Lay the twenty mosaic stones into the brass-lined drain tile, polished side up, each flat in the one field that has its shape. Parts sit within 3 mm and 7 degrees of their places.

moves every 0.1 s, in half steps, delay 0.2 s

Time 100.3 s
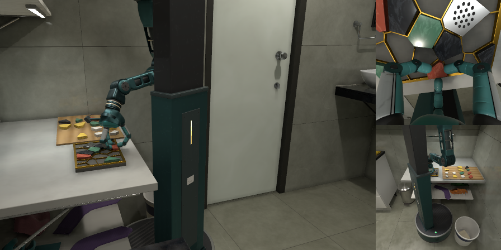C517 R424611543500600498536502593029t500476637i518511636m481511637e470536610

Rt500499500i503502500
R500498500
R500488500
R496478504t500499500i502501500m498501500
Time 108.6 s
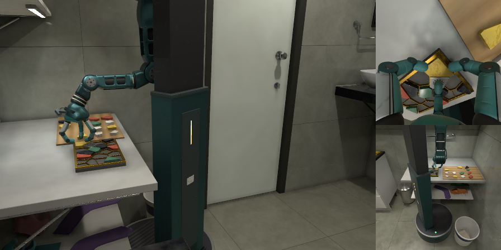C517 R388607553504600499575498566044t500470637i526515636m474515637e459541590

R458496610502510500500t500503499i496498498m505497498
R456498612502510502500t500499500i499500500m501500500
R456500612502510502500t500501499i497498499m503499499
R456500614504510502500t500501500i499500501m501500501
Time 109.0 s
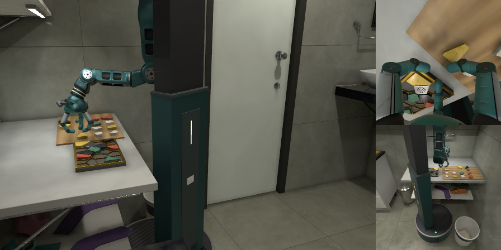C517 R380603573504600499579498561036t500473636i523513636m477513636e458541588

R456500614504510502500t500501500i499499500m501499500
R456500614502510500500t500503499i497498498m504498498
R456500616502510500500t500500501i499500500m501500500
R456500614502510502500t500502499i497498499m503498499
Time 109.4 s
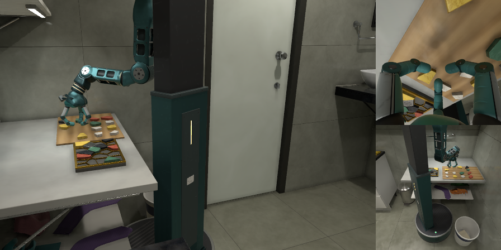C517 R371603597502600499583499555033t500474636i521512636m479512636e448541589

R458500612502510502500t500500501i502501502m498501502
R458498610502510502500m498501501
R462500600502508500500
R467506586502508500500
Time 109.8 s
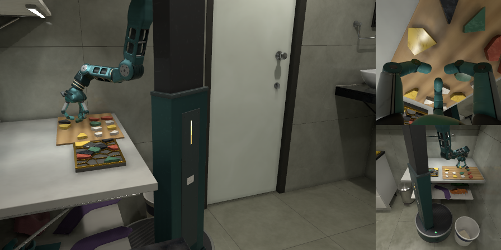C517 R362604622501600499587500549028t500476636i519511635m482511635e434538598

R474512569502506502500
R481516549502504502500
R488516529
R495514514502502500500
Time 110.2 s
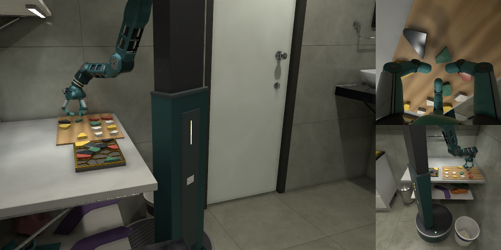C517 R355605641500600499590500544032t500476636i521512637m479512636e422532610

R500510502
R500504498
hold
hold
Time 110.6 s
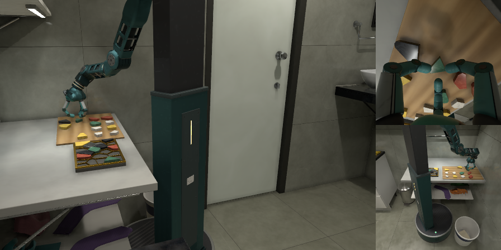C517 R354608645500600500591500542032t500476636i521512637m479512636e419530614

R500510500
R502520500
R502520500
R500516502t500503500i497498500m502499500
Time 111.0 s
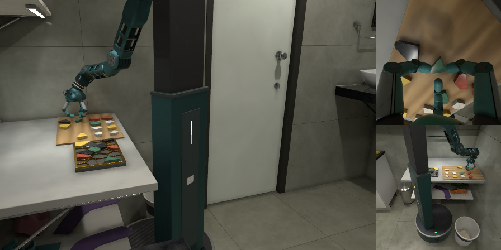C517 R353609645500600500591500542032t500476636i521512637m479512636e419530614

Rt500506500i495497500m504498500
R500502500
Rt500504500i495497500m504498500
Rt500499500i498499500m502499500
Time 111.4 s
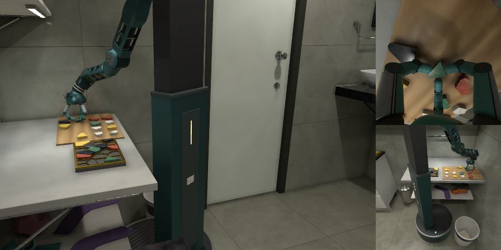C517 R354612645500600500591500542028t500478636i519511637m481511636e417529615

Rt500500499i497498498m503498498
Rt500502497i495497496m505497496
hold
R500498500
R500488500t500504498m505497497
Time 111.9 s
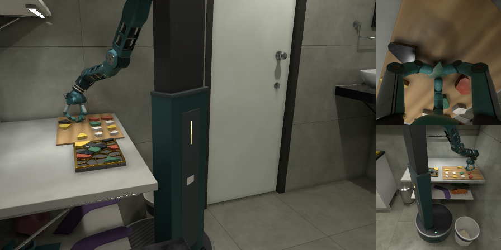C517 R354612645500600500591500542023t500480636i516509637m482510637e417529615

R502474496500494500500i494497496m506497496
R511462485500474500500
R522458471500450500500
R532464458504428504500i493496496m507496496
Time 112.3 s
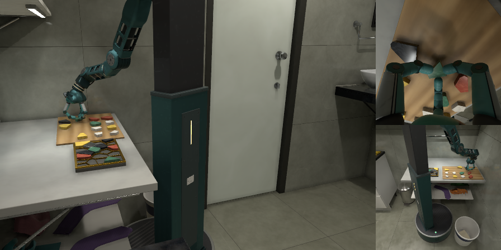C517 R354609644500600500589500546023t500480636i516509637m482510636e420530613

R537474450506412508500
R541482446513408515500
R541484448521412523500
R543486448529414528500
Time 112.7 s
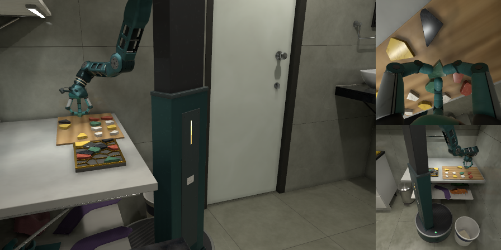C517 R360602636496600503558500581023t500480636i516509637m483510636e424533609

R541488448535416528500
R541490448537416522500
R541492448539414516500
R541494446540412508500
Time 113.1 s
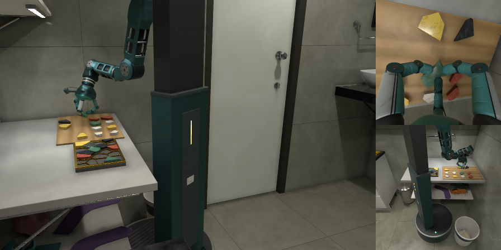C517 R368599626472595514499485599023t500480636i516509637m483510636e438539597

R541496446540414500500
R541498446538414494500
R543500444538414492500
R541500444539414490500
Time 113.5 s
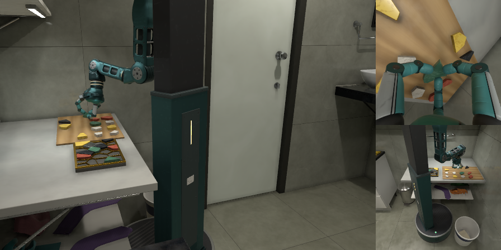C517 R376597614455588517444457571023t500480636i516509637m483510636e452541588

R541500446539412490500
R541500446537412490500
R541502446535414488500
R541502446533412488500
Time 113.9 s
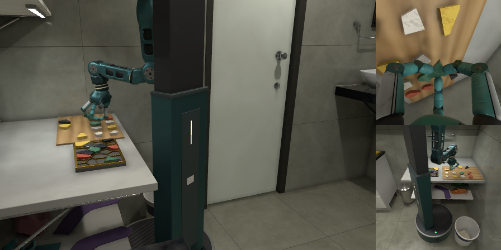C517 R385597602451587511413450508023t500480636i516509637m483510636e463540585

R541504448533412488500
R541504446531410486500
R539504446527412485500
R539506448525412483500
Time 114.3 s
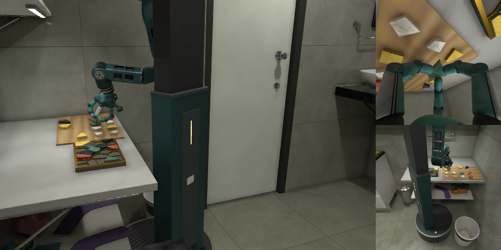C517 R394597590455589502427465441023t500480636i516509637m483510636e472539591

R537508448523410481500
R537508448521410477500
R537510448521410475500
R535510448519412475500
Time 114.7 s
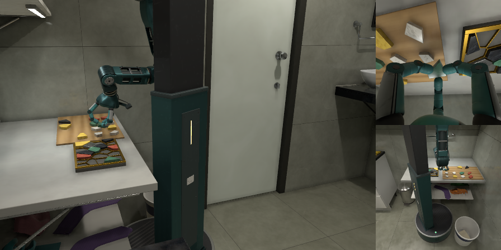C517 R403599578468595494479487403023t500480636i516509637m483510636e473537601

R535512448517412475500
R533512452515418479500
R530512458511426483500
R526512465507438490500
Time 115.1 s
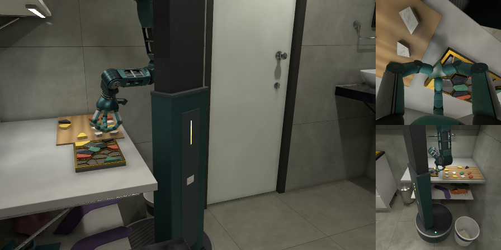C517 R411601567490599496543500410023t500480636i516509637m483510636e466538605

R522512473502452496500
R515514483500468498500
R509516490498482498500
hold
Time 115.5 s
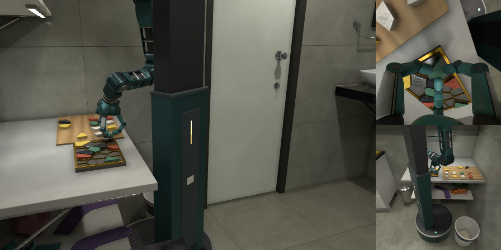C517 R417604559500600500580501439023t500480636i516509637m483510636e462538607

R500502498
R500500500500500500500
R500500500
R500502500
R502508502502502500500t500505497i494496496m506495496
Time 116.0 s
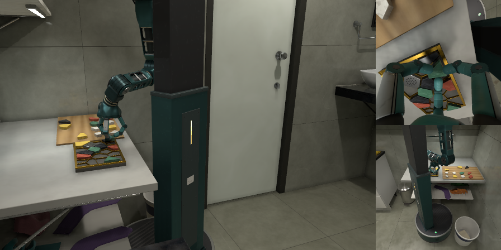C517 R418606558500600500584500446023t500480636i516509637m483510636e462538607

R502514502504502500500i494496496m506495495
R502516500i494496496m506495495
R500514498i494496496m506495495
R500510498i494496496m506495496
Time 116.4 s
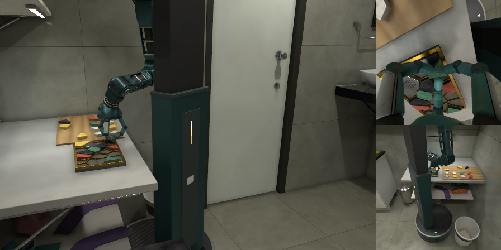C517 R419608559500600502584501446023t500480636i516509637m483510636e461538607

R500506500t500504498i496497497m505496497
Rt500501499i498499499m502499499
R500502500t500499500i501500500m499500500
R500500500t500498500i501501500m499501500
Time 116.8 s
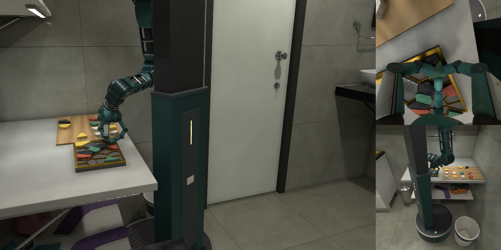C517 R419610558500600502584501446023t500480636i516509637m482510636e461539606

R500498500t500497501i502501500m498501500
Ri502501500
Ri503502500
hold
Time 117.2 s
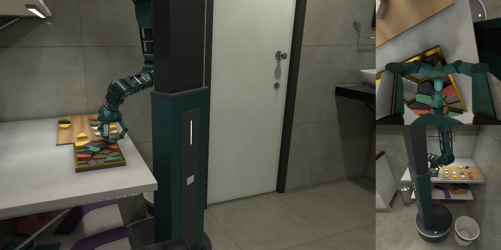C517 R419610558500600502584501446026t500478636i517510637m481511637e461539606

hold
R498486502
R494474506500502500500t500498500i502501500m498501500
R473472523500506500500t500493500i507504500m493504500
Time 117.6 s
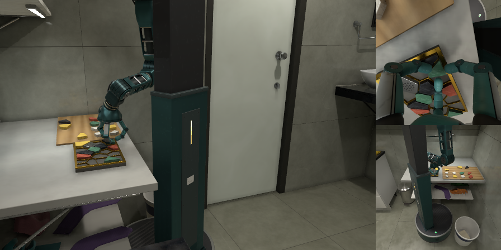C517 R419610558500600502584501446029t500477637i520511637m481511637e461539606

R450476541500512502500t500490501i509505501m491505501
R427484558500520502500
R410492569500524502500m495503501
R402498577500526500500
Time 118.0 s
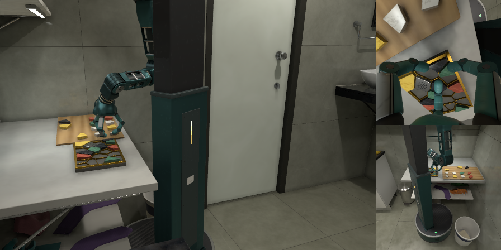C517 R411604564500600501580501440044t500469637i526515637m474515637e465538605

R400500579502526502500t500500501
R400500579502524502500
R400500579502524502500
R399498581502526502500
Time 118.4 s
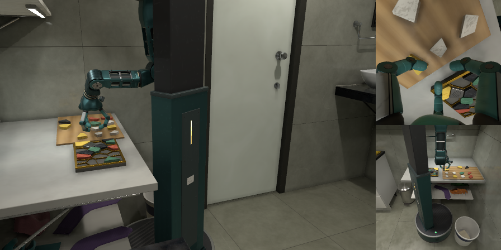C517 R391604581501600501567500426050t500467638i529517638m471517638e465540593

R399498581502526502500
R400500579502526502500
R400500577502526502500
R408500569500524502500
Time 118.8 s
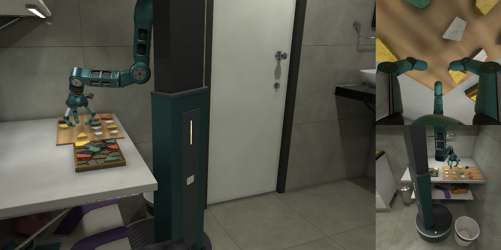C517 R370604598501600500552500415050t500467639i529517638m471517638e447541587

R420502562500520502500
R437508551502516500500
R452512537502512500500
R471516522502508502500
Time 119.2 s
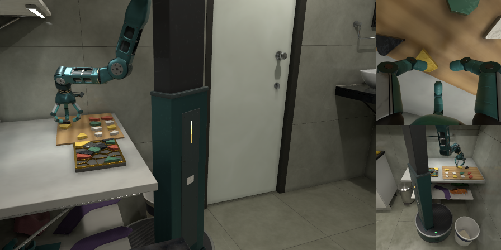C517 R351604613500600499537499407050t500467639i529517638m471517638e425537590

R487516509
hold
R500502500
R500500500500500500500
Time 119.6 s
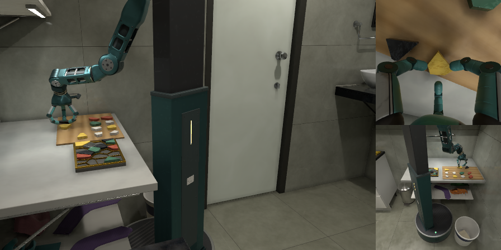C517 R346608617500600500533500406050t500467639i529517638m471517638e415533592

hold
R500502500
R500512500
R498522502
R498522502
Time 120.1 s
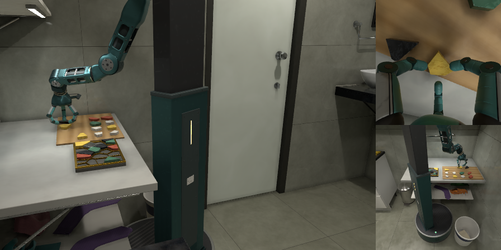C517 R346608617500600500533500406050t500467639i529517638m471517638e415533592

R500516500t500503498i498499499m503498499
Rt500505498i496497499m505497499
hold
R500500500
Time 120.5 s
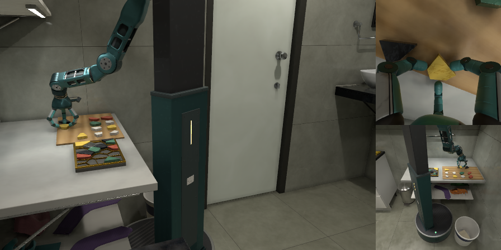C517 R346612617500600500533500406048t500468638i528516637m472516637e413532592

Rt500496501i499499499
Rt500499500i496498498m504498498
R500498500i495497497m505497497
R500488500t500502499
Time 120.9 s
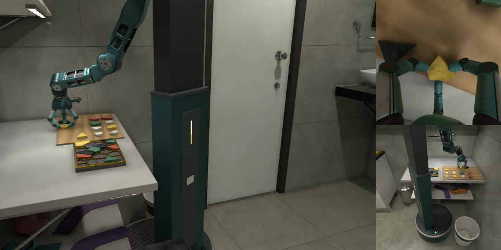C517 R346612617500600500533500406043t500469637i526515637m475515637e413532592

R500474496500506500500t500502499i495497498m505497498
R501460480500524500500
R502452458500546500500t500503498i494497497m506497497
R506462430498568500500t500504498i493496497m507496497
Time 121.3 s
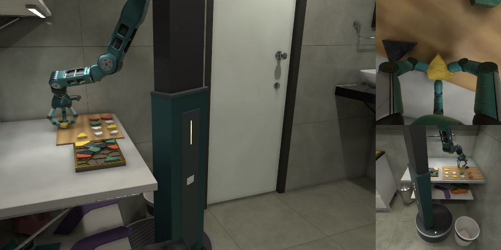C517 R346609616500600500529500404042t500469637i525514636m476514636e414532592

R513478411498584504500i493496496m507496496
R521486403495588516500
R529486405492586532500
R537484410483578547500
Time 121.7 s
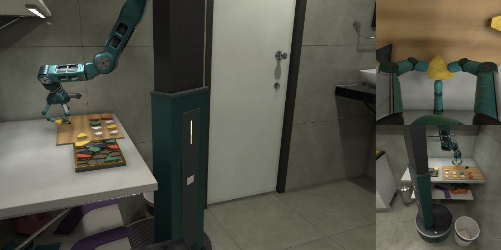C517 R348602601496600500478499403042t500469637i525514636m476514636e411530587

R543482414473572553500
R549486409462574540500
R555492403451576521500
R560498399446576503500
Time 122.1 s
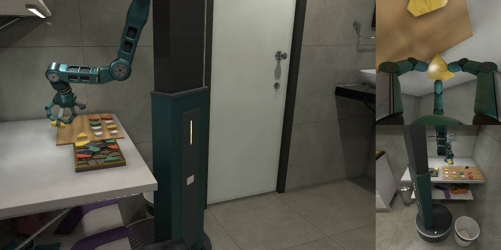C517 R355598581462593497433471432042t500469637i525514636m476514636e427537583

R568502400442576491500
R575502404443576481500
R581502408447576473500
R583504418460574462500
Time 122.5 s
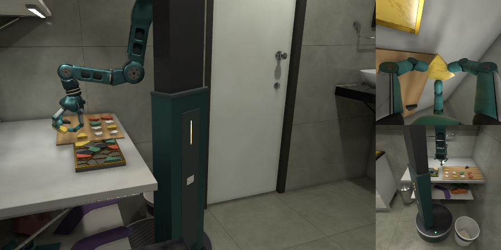C517 R368598560456589487411455493042t500469637i525514636m476514636e440540584

R578510428475572453500
R563516441493562450500
R548522457509550450500
R540524466514540459500
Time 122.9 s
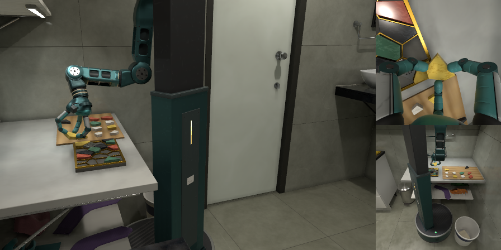C517 R385599543474595485415484550042t500469637i525514636m476514636e446541585

R535522474514532471500
R525520485509522482500
R512516493504512492500
R506510498
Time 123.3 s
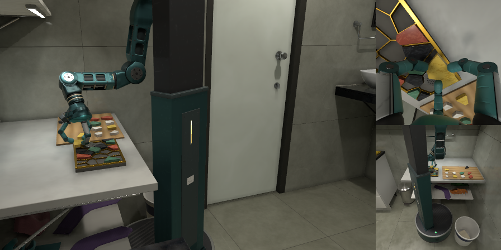C517 R394604537498600499430499571042t500469637i525514636m476514636e441540581

hold
R500500500498500500500
hold
R500500500
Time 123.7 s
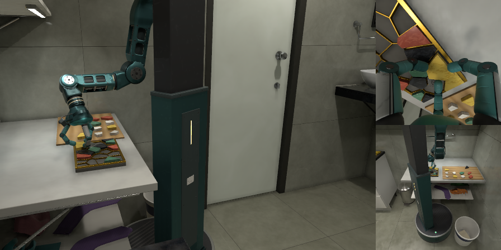C517 R395606536500600500432500574042t500469637i525514636m476514636e440540581

R498506502498500500500
R498512504496500500500
R500514504496500498500
R502514502
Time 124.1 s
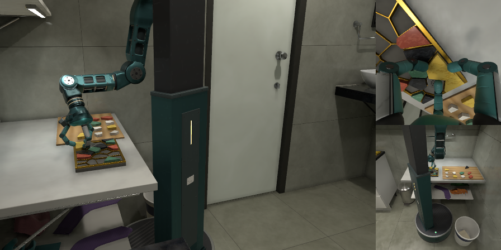C517 R395607536500600499433501574042t500469637i525514636m476514636e440540581

R500510500
R500506500t500503499i495497497m506497497
Rt500501499i498499499m502499499
R500500500t500499500i501500500m499500500
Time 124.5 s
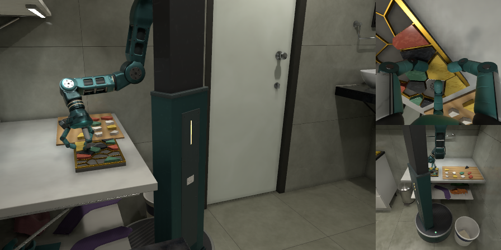C517 R395610537501600498433502574042t500469637i525514636m476514636e440540581

R500498500t500498500i501501500m499501500
R500496500t500497500i502501500m498501500
Rt500498500i503502500m497502500
hold
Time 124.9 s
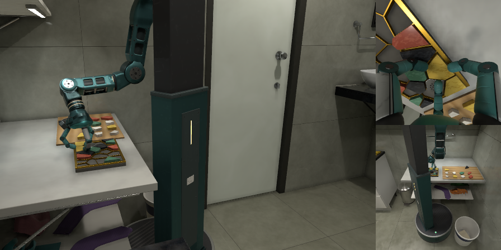C517 R395610537501600498433502574043t500468637i525515636m475514636e440540581

Rt500501500
hold
R500498502
R500488502
R500476506498496504500t500499501i501500501m499501501
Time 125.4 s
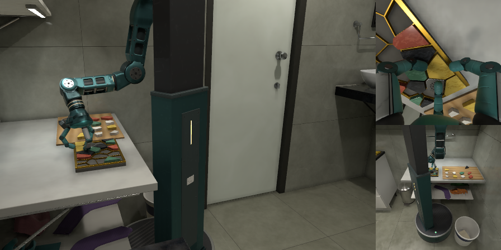C517 R395609537501600498432502574048t500468637i528516636m472516636e440540581

R497470524491484514500
R495470546484470527500
R495472560482460541500
R494476570485454549500
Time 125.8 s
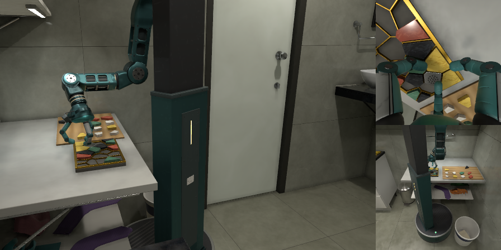C517 R394604540494600493427501568049t500467638i529517637m472516637e443540583

R494484582501446550500
R489490592519440547500
R484494601536436538500
R482498609550434529500
